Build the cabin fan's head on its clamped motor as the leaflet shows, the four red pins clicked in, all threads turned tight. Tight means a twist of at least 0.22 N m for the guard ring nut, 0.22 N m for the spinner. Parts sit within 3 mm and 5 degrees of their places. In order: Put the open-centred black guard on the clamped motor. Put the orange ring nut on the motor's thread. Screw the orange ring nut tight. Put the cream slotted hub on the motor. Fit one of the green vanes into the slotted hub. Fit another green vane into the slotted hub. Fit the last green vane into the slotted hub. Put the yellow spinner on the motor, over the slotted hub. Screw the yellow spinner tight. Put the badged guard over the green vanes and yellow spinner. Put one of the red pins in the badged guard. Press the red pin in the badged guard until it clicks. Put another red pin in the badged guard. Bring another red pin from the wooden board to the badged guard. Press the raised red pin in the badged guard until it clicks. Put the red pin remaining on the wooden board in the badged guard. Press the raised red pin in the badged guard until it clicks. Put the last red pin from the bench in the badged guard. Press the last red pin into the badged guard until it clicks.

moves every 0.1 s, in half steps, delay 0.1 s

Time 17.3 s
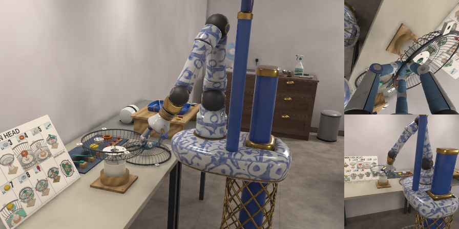C516 R482630574449585512416448517000t500493644i504503645m495504645e549512601

R500514500
R500506500
R500502502
hold
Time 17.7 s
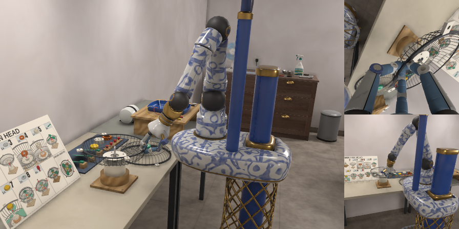C516 R482634574449585512416448517000t500493644i504503645m495504645e549514597

R500500500
hold
hold
hold
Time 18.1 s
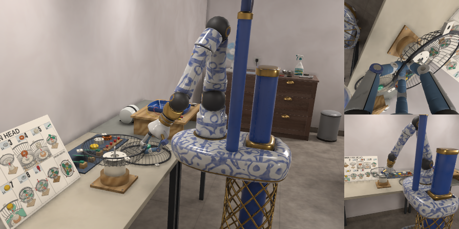C516 R482635574449585512416448517000t500493644i504503645m495504645e549514596

R500506500e505504490
R500512502e507508481
R500514502500500500500e505508480
R500514502e503508482
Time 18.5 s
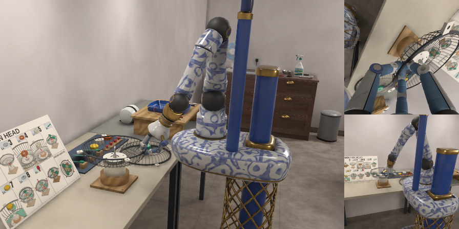C516 R482636574449586512416448517000t500493644i504503645m495504645e549515594

R500512500e503508484
R500510500e503506486
R500506500e503504490
R500502500e504502496
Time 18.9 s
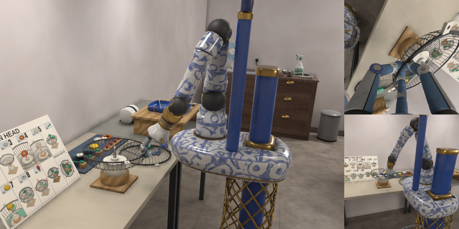C516 R482639574450586511416449517000t500493644i504503645m495504645e549516591

Re504502498
hold
hold
R500500500500500500500t500517489i478487482m523486481
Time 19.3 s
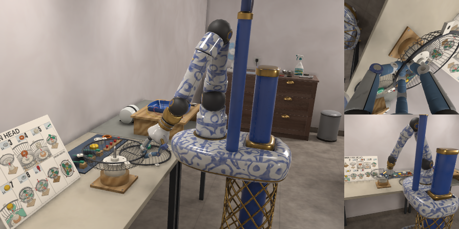C516 R482639574450586511416449517000t500493644i504503645m495504645e550516590

Rt500501500i499500500m501500500
Rt500499500i501500500m499500500
Rt500499500i501500500m499500500
Rt500499499i501500499m499500499
Rt500498499i501500499m499500499
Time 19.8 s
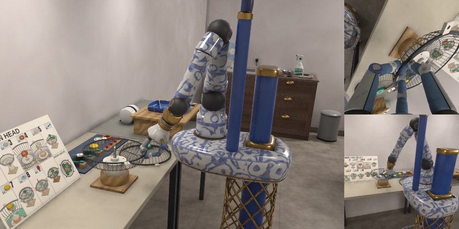C516 R482639574450586511416449517002t500490645i507505646m493506647e550516590

Rt500490501i509504500m491504500
Rt500482501i515507501m487506500
Rt500486501i514507501m487506500
Rt500494501m492504501
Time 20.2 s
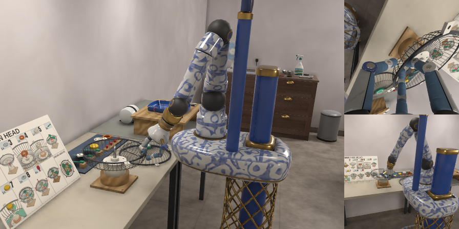C516 R482639574450586511416449517024t500477646i516509646m484509646e550517590

Ri503502501
hold
R506490500
R516474497
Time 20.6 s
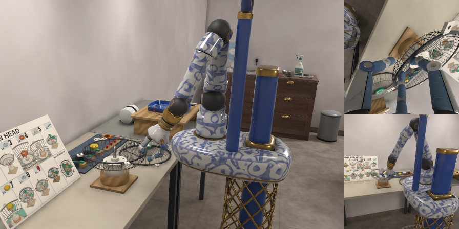C516 R482639574450586512416449517034t500475646i522512647m479512647e550517590

R522460496t500495500i505503500m495503500
R522452498498498500500t500489500i510506500m490506500
R499452516492494499500t500485500i513508500m486508500
R463458549484488499500
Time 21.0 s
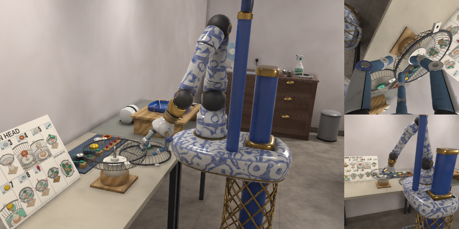C516 R487630573450586509416449516048t500467647i527516647m473516647e550512601

R433472577484480499500
R422484592494476500500
R420492596506474504500
R421496600514474505500
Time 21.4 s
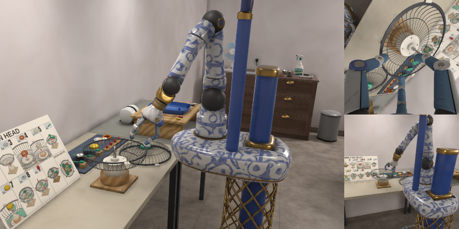C516 R473625589450586495413450507066t500459647i535521647m464521647e546508620

R428500593516476505500
R439502580516482505500
R449502570516484505500
R454502565514486503500e465504508
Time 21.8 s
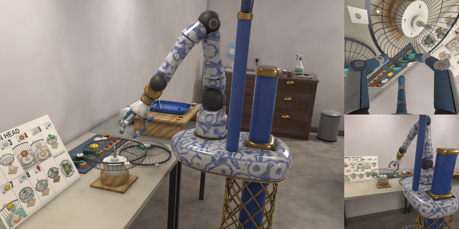C516 R459626608448585496416448488066t500459647i535521647m464521647e542508619

R460502559514488499500e464504527
R462502559514490499500e464504531
R466504557514488499500e468506526
R464506561514486499500e466508530
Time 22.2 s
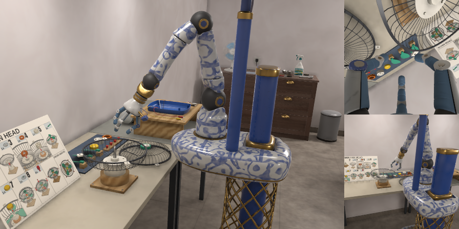C516 R451627620448585500417450475066t500459647i535521647m464521647e534509623

R457508575518484497500
R452512590522482494500
R449516602524480494500
R450518612524478494500
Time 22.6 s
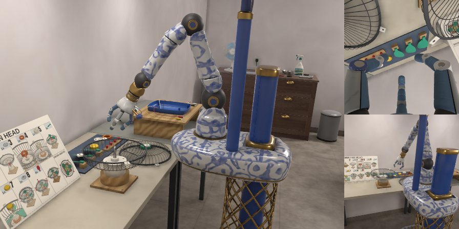C516 R442629637451587505420457458066t500459647i535521647m464521647e526512631

R452522618524476492500
R454524619523476490500
R458528617523476490500
R462532617521476490500
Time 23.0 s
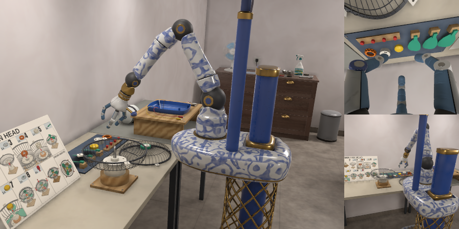C516 R431635661455589511427471438066t500459647i535521647m464521647e516518648

R468536618521476488500
R472542618519476485500
R474550614510474469500
R476556612499474454500
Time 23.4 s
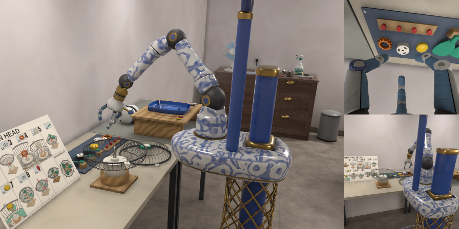C516 R425643686463592515438488422066t500459647i535521647m464521647e509530666

R483562595489480451500
R489566569483486455500
R495554540486492469500
R499538518493496482500
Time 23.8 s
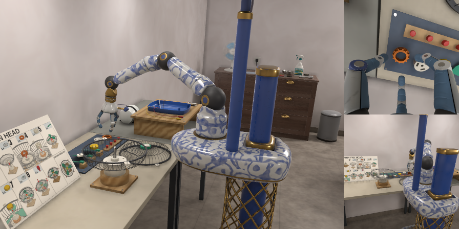C516 R422657704495600502448499415066t500459647i535521647m464521647e500558685

R500518506
R498508502
R498504502502500500500
R500502500
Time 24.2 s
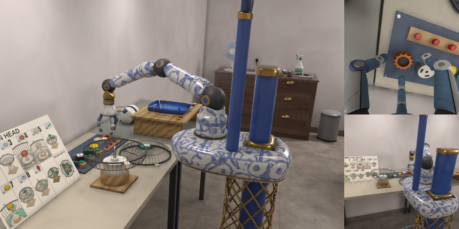C516 R422661705500600500449500414066t500459647i535521647m464521647e495567685

R500500500500500500500
hold
hold
hold
R494520494
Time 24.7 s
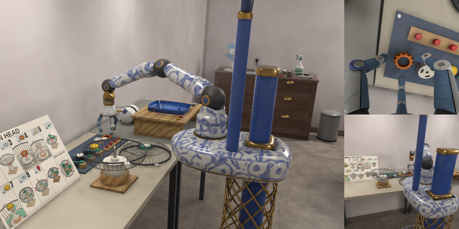C516 R422661705500600500449500414066t500459647i535521647m464521647e495568685

R485538493t500503500i497498500m503498500
R486540495t500505500i495497500m505497500
R494530496t500505500
R500516498500500500500t500505500i495497500m505497500
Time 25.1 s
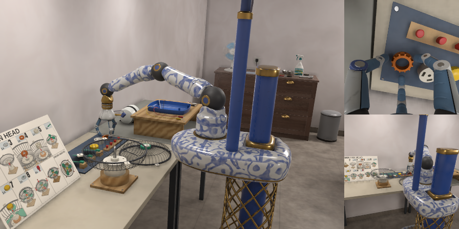C516 R420667704500600500449500414062t500461647i533519647m466520647e492573684

Rt500505500i495497500m505497500
Rt500505500i495497500m505497500
Rt500502500i499499499m501500499
R500498500t500508498i489493496m511494496
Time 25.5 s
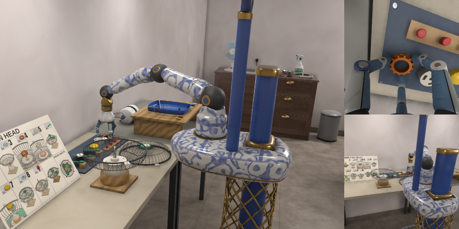C516 R420669704500600500449500414052t500466647i529517647m470517647e492574683

R500484500t500516494i479488490m522488490
R500466500t500522491i471484486m529483486
R500450500
R500444500m527484487
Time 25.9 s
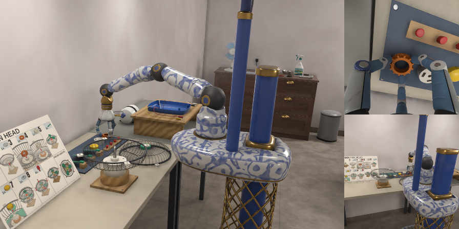C516 R420666704500600500449500414048t500468646i528516646m472516646e492572683

R500452500
R500468500
R500484500
R500494500
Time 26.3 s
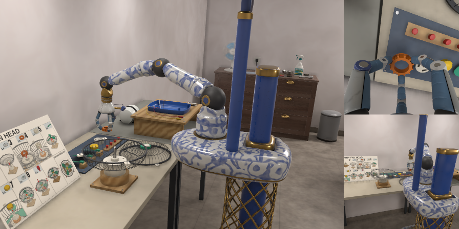C516 R420656704500600500449500414048t500468646i527516646m472516646e494567683

hold
hold
R503478486505498508500
R508458469511492519500
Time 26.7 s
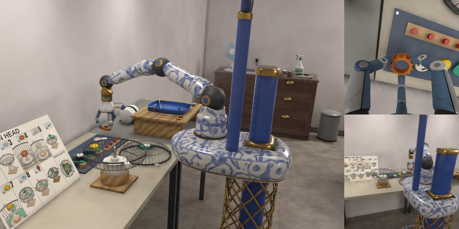C516 R420655704500600500449500414048t500468646i527516646m472516646e494566683

R518446443518476533500
R525448422525462540500
R531452400527452536500e567382447
R534456385524444526500e552404436
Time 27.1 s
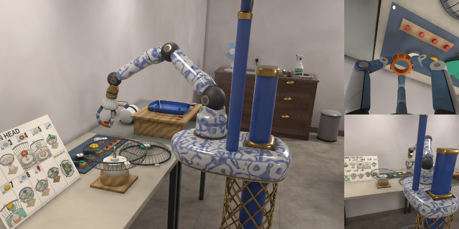C516 R422645693477597512463503407048t500468646i527516646m472516646e505543679

R534462381519440513500
R532466382516440499500
R530468382514440495500
R530470382514440495500
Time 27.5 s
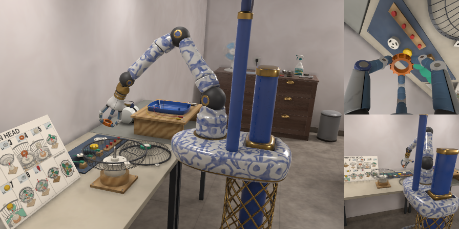C516 R429636669460591513503516401048t500468646i527516646m472516646e514526665

R532472380514440495500
R532474380514440495500
R530476380514440495500
R530478380512440497500i473484487m528486487
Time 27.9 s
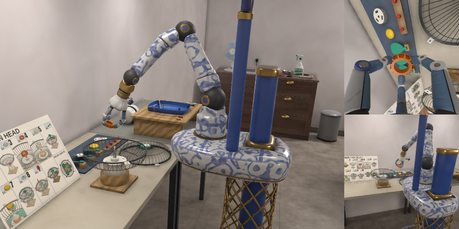C516 R435630643459591505545526415048t500468646i527516646m472516646e520519657

R532480380512440503500
R532480380513438509500
R532482378512438501500e493502492
R528486380513440485500
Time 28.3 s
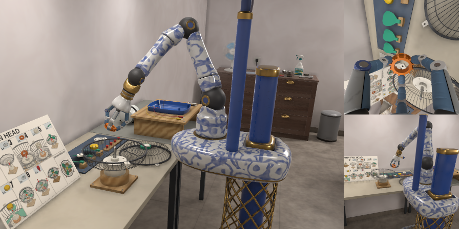C516 R442625618456590496576535446048t500469646i527516646m472517646e523516650

R522488384516444467500
R520492386519448451500
R523506394518458449500
R522520408517472457500
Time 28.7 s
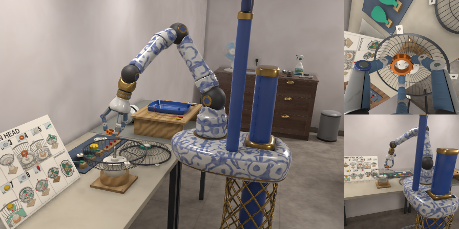C516 R448623592479597493597520486048t500469646i528516646m472517646e507525653

R516538441510486473500
R506556476
R500562500
R500558502500500502500i472485486m527484487
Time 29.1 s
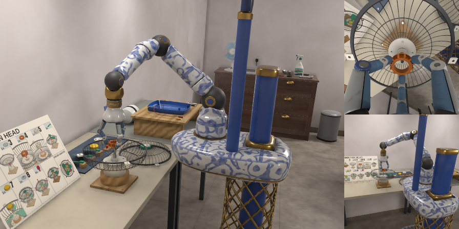C516 R451631579501600500600499501048t500469646i528516646m472517646e491537643

R500544500
R500526500
R500514502
hold
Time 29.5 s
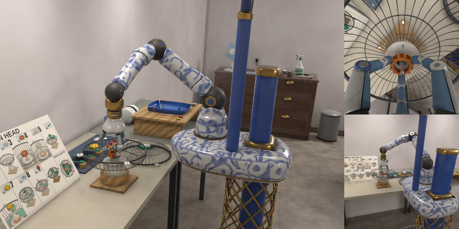C516 R451640579500600500600500501048t500469646i527516646m472516646e488541642

R500502500
hold
hold
R500504502
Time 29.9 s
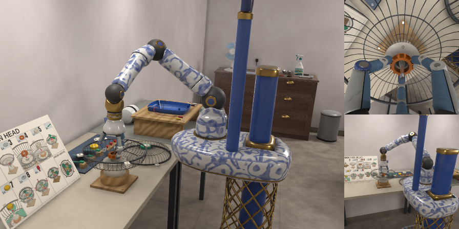C516 R451641580500600500600500501048t500469646i527516646m472516646e487541642

R500508502
R500510502
R500510500500508500500
R500506500500544500500
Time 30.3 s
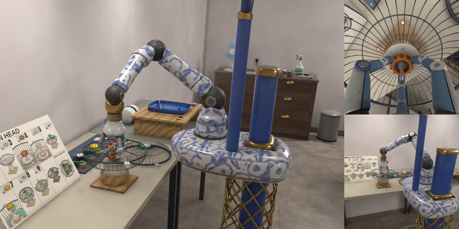C516 R451643580500600500600500500048t500469646i527516646m472516646e487542642

R500502500500584500500
R500502500500604500500e512480477
R500502500500608500500
R500502500500608500500
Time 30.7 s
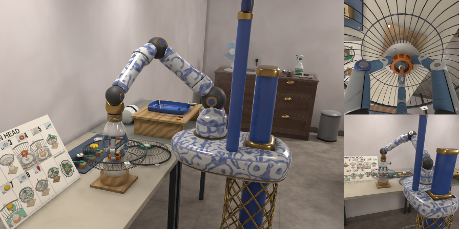C516 R451644580500600500582500443048t500469646i527516646m472517646e489538638

R500502500500608500500
R500502500500608500500
R498502500500608500500
R498502500500608500500
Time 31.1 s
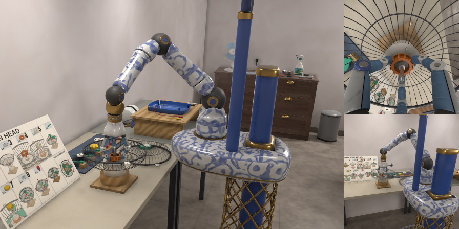C516 R452644580500600501516501401048t500469646i527516646m472517646e492534632

R498502500500608500500
R498502500500608500500
R498502500500608500500
R498502500500608502500
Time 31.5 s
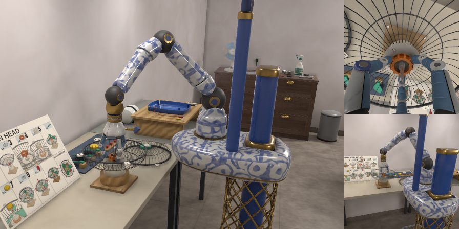C516 R452644580501600501440501420048t500469646i528516646m472517646e496530625

R498502500500606502500e512492475
R498502502500606500500i472487487
R498502502500608500500
R498502500500608502500
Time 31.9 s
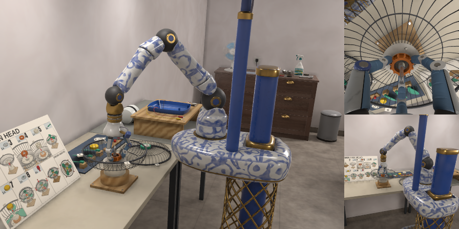C516 R452644580501600500401501486048t500468646i528516646m473516646e498528619

R498502502500608502500
R498502502500608500500
R498502502500608500500
R500502502500608500500
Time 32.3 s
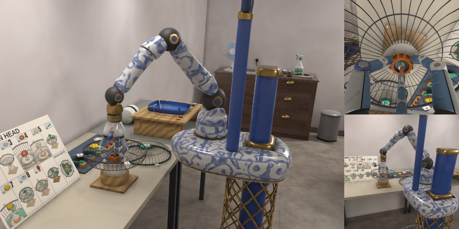C516 R451644580501600500421501562048t500468646i527516646m472516646e502527613

R500502502500608500500
R500502502502608500500
R500502502502606500500
R500502502500606502500
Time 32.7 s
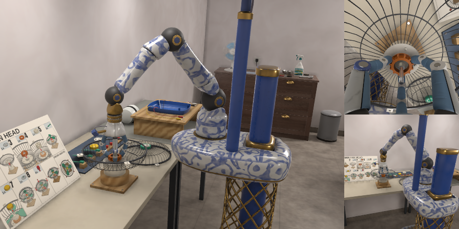C516 R451644580501600500490500599048t500468646i527516646m472516646e504527607

R500502502500606502500e510500477
R500502500500596500500
R500500500500582500500t500516494i478489491m521488492
R500500500502552500500t500506498i492496498m507496498
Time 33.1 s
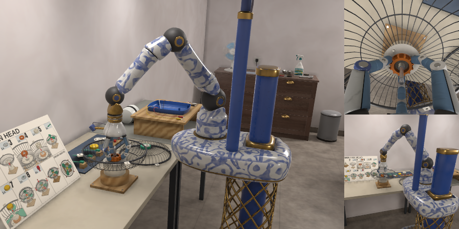C516 R451644580500600500559500581048t500468646i527516646m472516646e507526602

R500498500502524500500t500499500i501500500m499500500
R500498500500508500500t500499500
Rt500498500i501501500m499500500
Rt500498500i501501500m499501500
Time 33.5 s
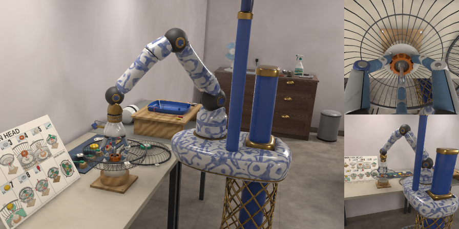C516 R451644580500600500573500569052t500466646i529517647m470517647e508527600

Rt500496500i504503500m496502500
Ri505503500m496502500
Ri504502500
R500500500500492500500m499501500
R500500500500454500500t500499501
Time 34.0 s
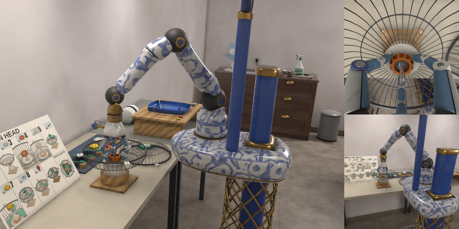C516 R451644580500600500572500569061t500462646i534520647m466519647e508527600

R500500502500414500500
R500500502500396500500t500499500
R500500500500392498500
R500500500500390498500
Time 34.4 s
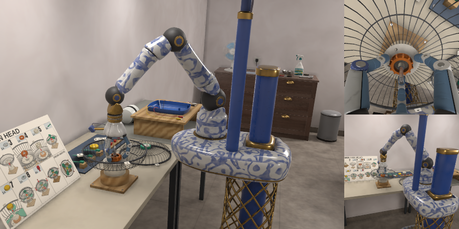C516 R451644580500600500528500596062t500461647i534520647m466520647e506526603

R500500500500390500500
R502500500500392500500
R502500500500392500500
R500500502500390500500
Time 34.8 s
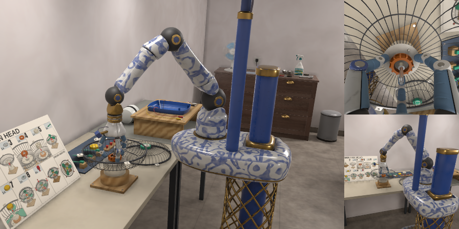C516 R452644580500600500449500586063t500461646i534520647m466520647e504526609

R498498502500390500500
R500498500500392498500e482508535
R500500500500392498500
R500500500500392500500
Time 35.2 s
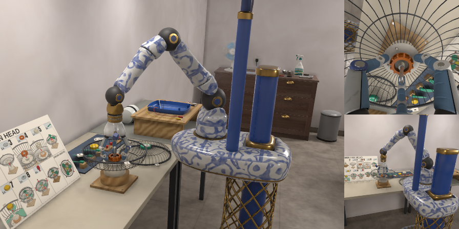C516 R452644580500600501403500522063t500461646i534520647m466520647e501527615

R500500500500392500500
R500500500500390500500
R500500500500390500500
R500500500500392498500
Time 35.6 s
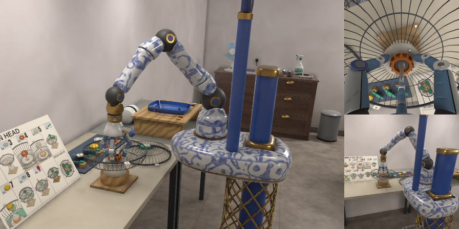C516 R451644580500600500417500445063t500461646i534520647m466520647e498529622

R500500500500392498500
R500500500500392500500
R502500502500390500500e480518535
R500500500500390500500
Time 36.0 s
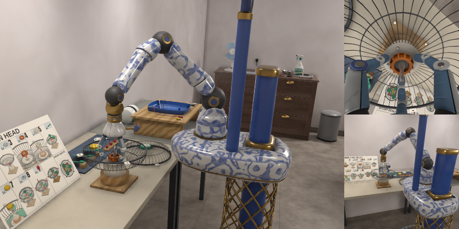C516 R451644580500600500483500401063t500461646i534520647m466520647e494532628

R498500502500392500500
R500500500500392500500
R502500500500392500500
R500500500500402500500
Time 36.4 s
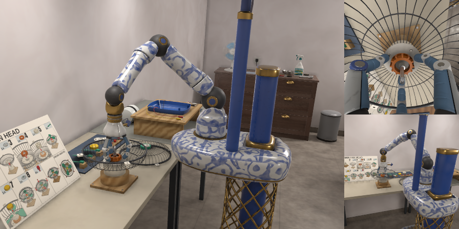C516 R451644580500600500560500420063t500461646i534520647m466520647e490536635

R500500500500418500500t500502500i497498500m503498500
R500500500500446500500t500504500i495497500m505497500
R500500500500472500500t500504500
Rt500504500i495497500m505497500
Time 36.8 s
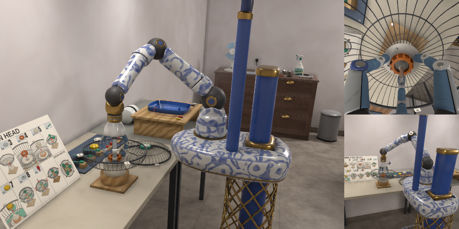C516 R451644580500600500595500468058t500462646i532518647m468518647e488540639

R502500500500506500500t500504500i495497500m505497500
R502500502500546500500t500504501i499500500m501500500e506494494
R500500502500586500500t500501500i498499499m502499499
R500500500500606500500t500508498i488494496m513493496
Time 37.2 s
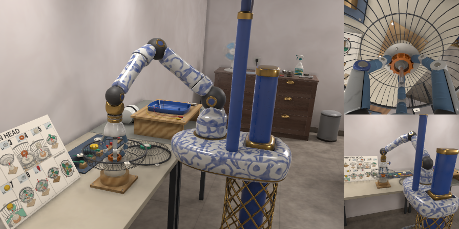C516 R452644580500600500591500459052t500466647i529516647m471517647e488539639

R500500500500610500500t500516494i477488490m523486490
R500500500500610500500t500522491i471485486m529482485
R500500500500610500500
R500498500500610500500
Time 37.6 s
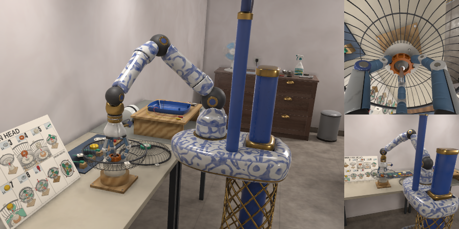C516 R452644580500600500534500406048t500468646i528515646m472516647e492535632

R500498500500610500500
R500498500500610500500t500520492
R500498500500610500500e512488473
R500498500500608500500
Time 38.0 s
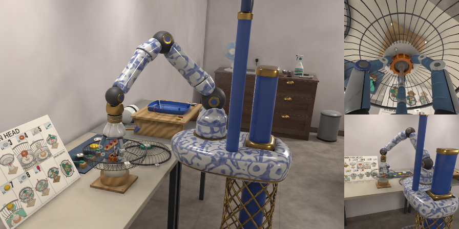C516 R452644580500600500455500411048t500468646i528515646m472516646e495531625

R500498502500608500500
R500498502500610500500
R500498502500610500500
R500498500500610500500
